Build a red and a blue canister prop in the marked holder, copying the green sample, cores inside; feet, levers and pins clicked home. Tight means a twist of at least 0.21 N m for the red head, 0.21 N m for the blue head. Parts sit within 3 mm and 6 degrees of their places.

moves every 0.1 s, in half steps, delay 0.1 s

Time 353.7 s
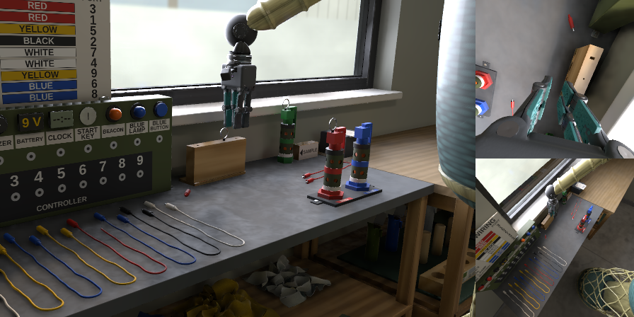C514 R502561598500600499427501568022e604441590

hold
hold
hold
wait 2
R484498515500500500488
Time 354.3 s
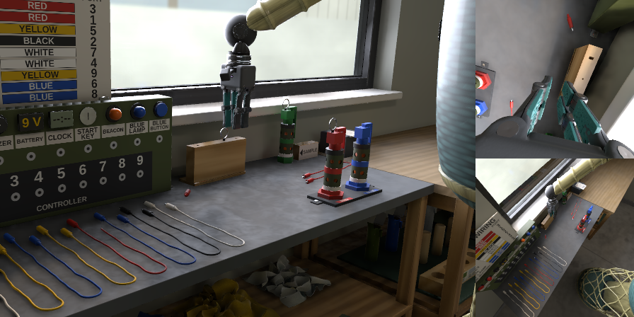C514 R501561598500600500427500568022e605441590

R466498531
R455500540
R454504541e461524495
R466520531503500500500
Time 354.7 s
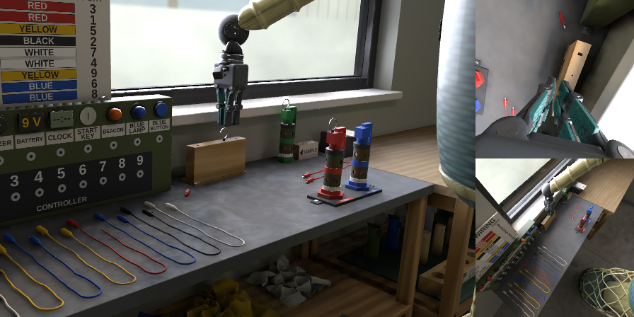C514 R494561605500600499427501568010e597445589

R484540518
R492544506
R498536501
R499524498
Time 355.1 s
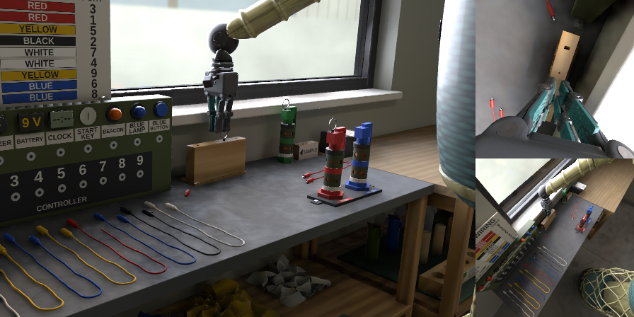C514 R490569609500600500427500568010e592450588

R500514497
hold
hold
hold
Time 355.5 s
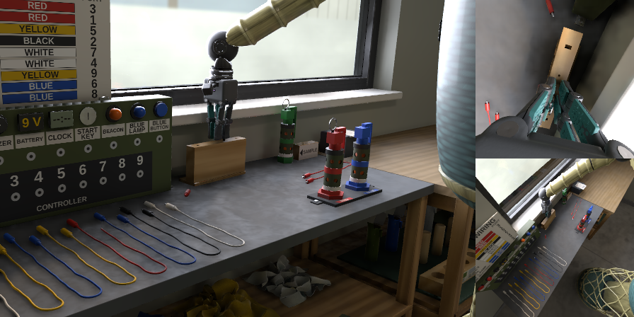C514 R490572609500600500427500568010e591450588

R502500499500500500490
hold
hold
R499498498
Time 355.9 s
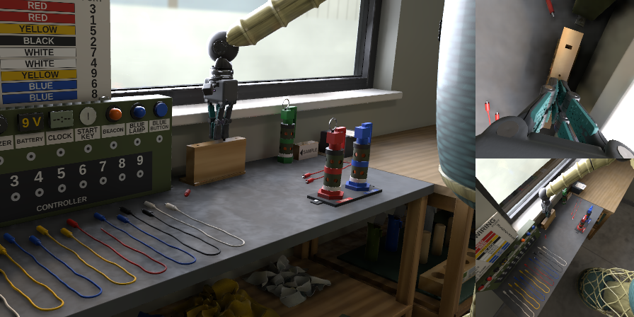C514 R490572609500600500427500568002e591450588

R499490498
R499476498e507494502
R500466500
R502462499
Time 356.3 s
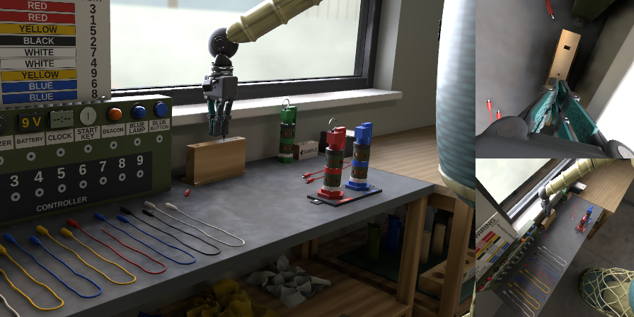C514 R490568609500600500427500568002e592449589

R506458495
R515458493
R540464489e549478507
R572474482e575478512
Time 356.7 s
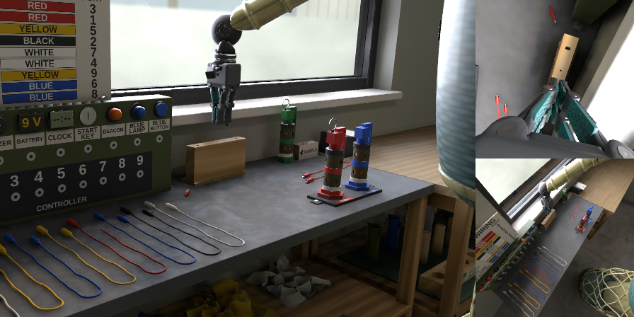C514 R495559608500600501427499568002e599443589

R596482476497502500500e594476513
R603482473e604476510
R605484471499502498500e605484507
R603484470e606490503
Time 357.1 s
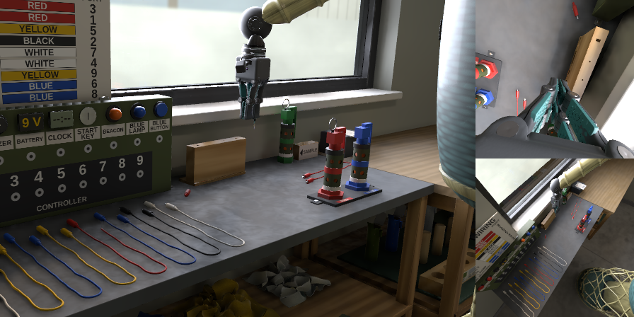C514 R516555603499600500428499569002e621438592

R605484471499502498500e611496499
R605484471e613504495
R606484473499502498500e615514491
R607484472e619520486
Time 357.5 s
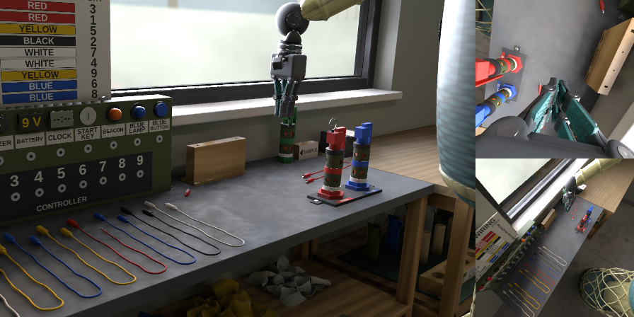C514 R539552598499600501429499570002e647439591

R605484471498502497500e625532481
R605484471e628550476
R601486474500502497500
R591486477
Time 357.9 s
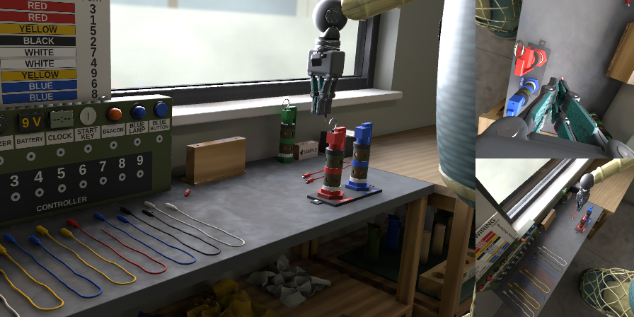C514 R562548592499600500430499571002e676450586

R580490478499502498500
R565494479
R550498483
R531502491
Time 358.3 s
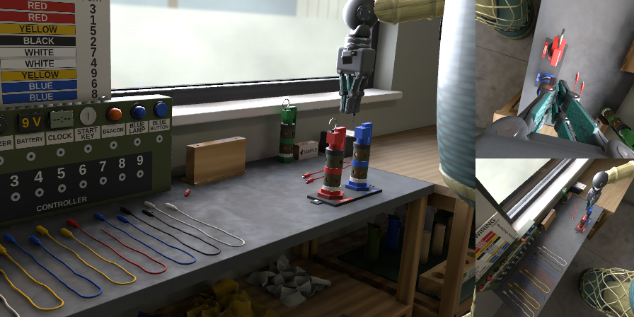C514 R577547588499600500430499572002e696469578

R513504497
R504502499
hold
hold
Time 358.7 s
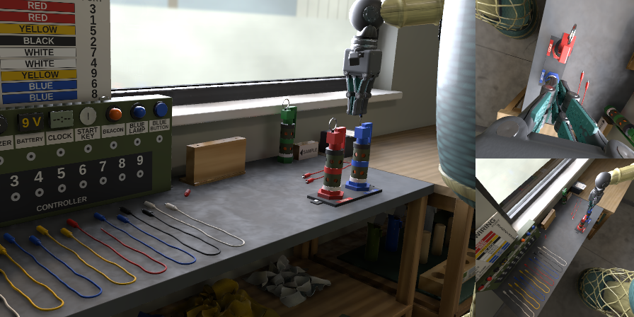C514 R579547588500600500430500572002e698472577

hold
hold
hold
hold
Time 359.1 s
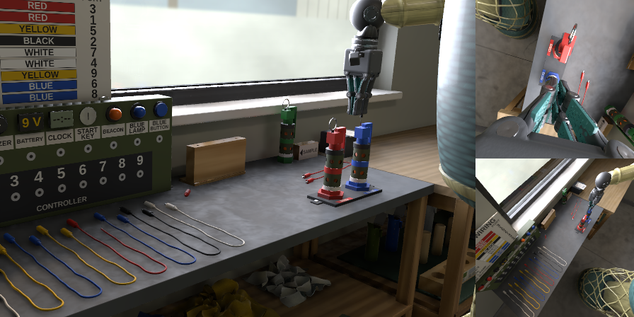C514 R579547588500600500430500572002e698472577

R499502498
R499506498
R497506500
R499506498
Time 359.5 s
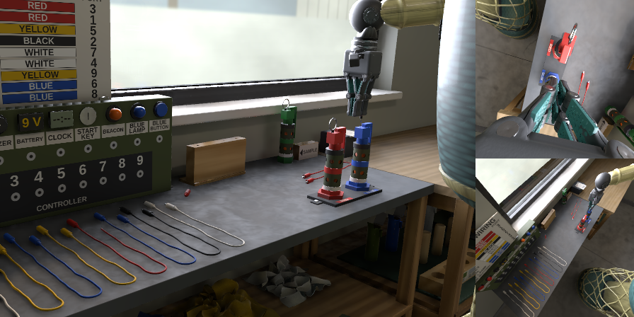C514 R579548588500600500430500572002e697471577

R499508498
R499508498
hold
hold
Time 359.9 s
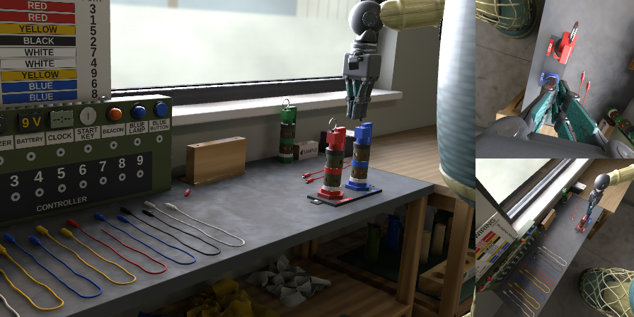C514 R579550588500600500430500572002e697470578

hold
R499502498
R499506498
R499510498
R500512500
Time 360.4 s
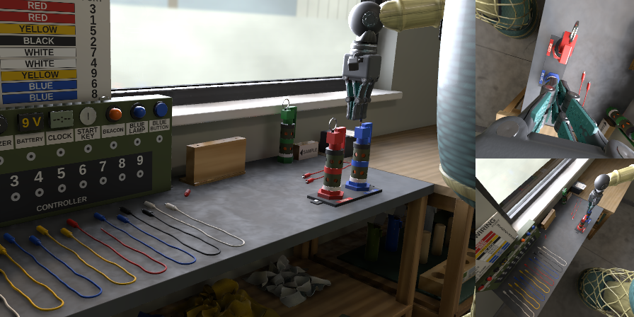C514 R579551588500600500430500572002e696470578

R500514500
R500514500
R499512498
R499514498
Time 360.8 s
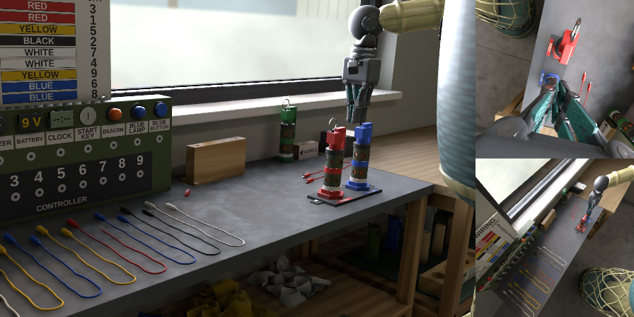C514 R579553588500600500430500572002e696469578

R500518500
R500520500
R500518500
R500518500
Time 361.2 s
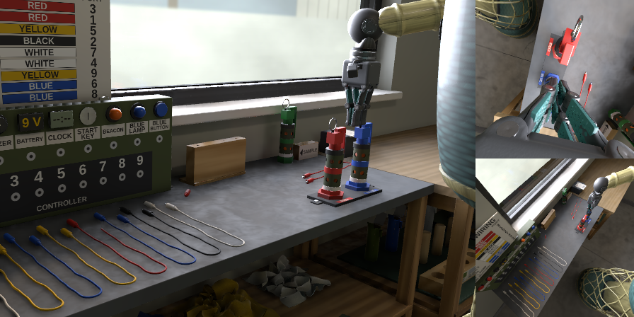C514 R579554588500600500430500572002e695469578

R500520500
hold
hold
R501520502
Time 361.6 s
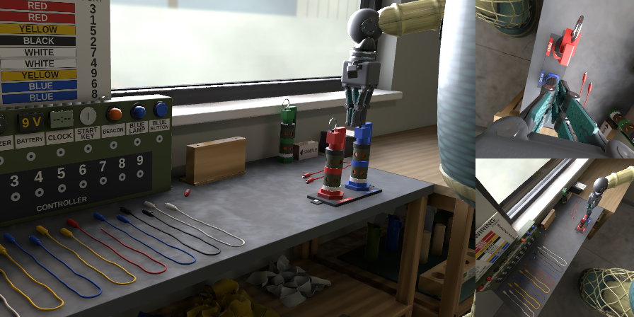C514 R579554588500600501430500572002e695468579

hold
hold
R501512502
R500504500
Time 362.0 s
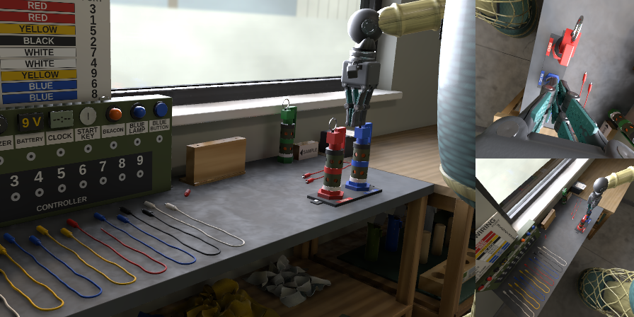C514 R579554588500600501430500572002e695469578

R500500500
R500496500
hold
hold
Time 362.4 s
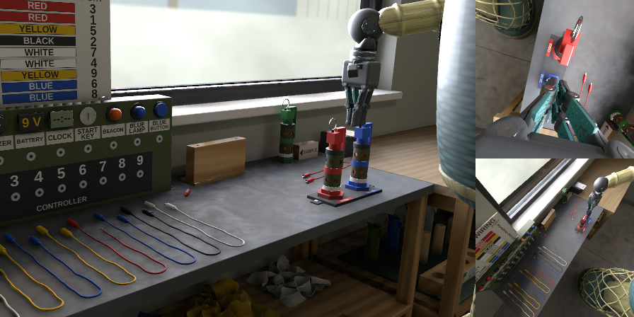C514 R579554588499600499430500572002e696470578

R499496498502500499534
hold
hold
hold
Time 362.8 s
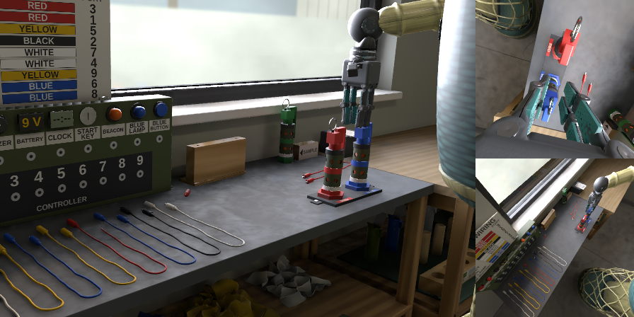C514 R579554588500600500430500572040e696469578

hold
hold
R500490500
R500474500
R500456497
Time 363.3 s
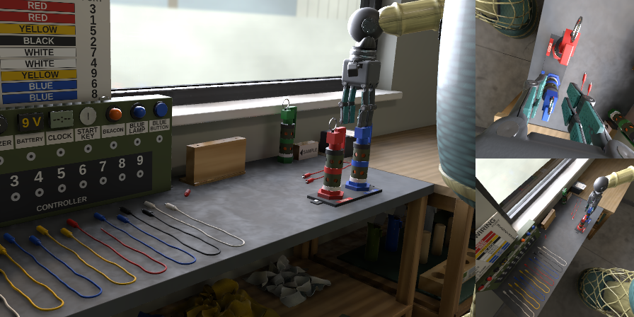C514 R579552588500600500430500572040e697470578

R502440493
R507428489
R515428480
R520434474
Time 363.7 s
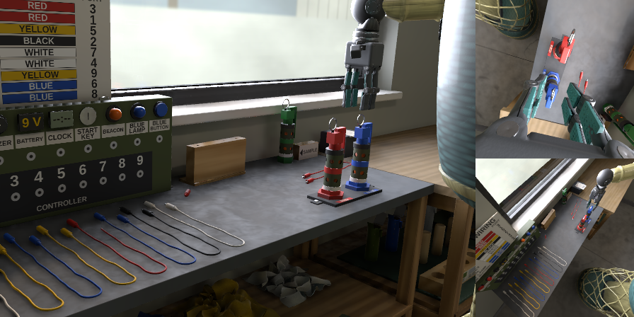C514 R580539587499600500430499572040e701476575

R523444472
R520458477
R514470482
R509484488
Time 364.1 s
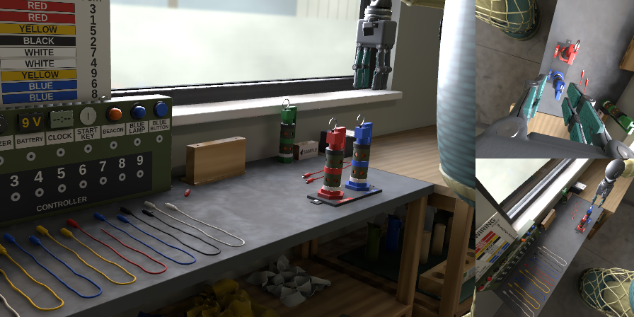C514 R585528582499600500431499572040e705484572

R503494495
hold
hold
hold
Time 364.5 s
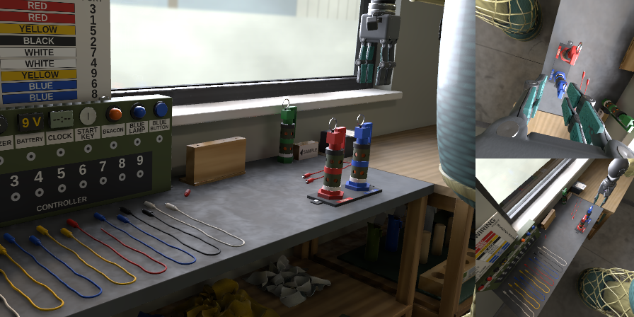C514 R586526581500600500431500572040e705484571

hold
hold
hold
hold
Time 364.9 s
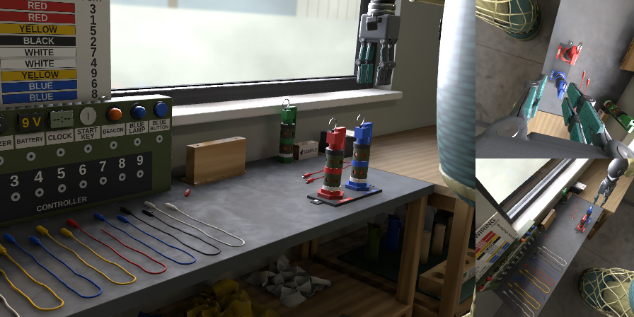C514 R586526581500600500431500572040e705484571

hold
hold
hold
hold
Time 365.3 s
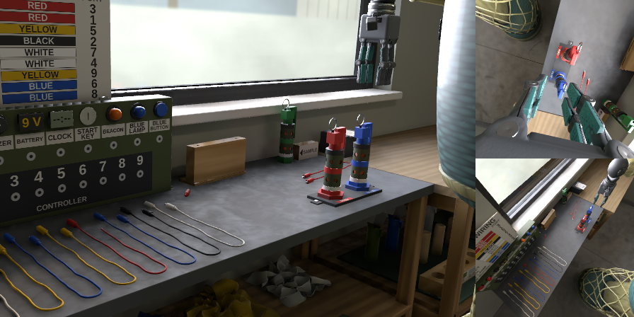C514 R586526581500600500431500572040e705484571

done
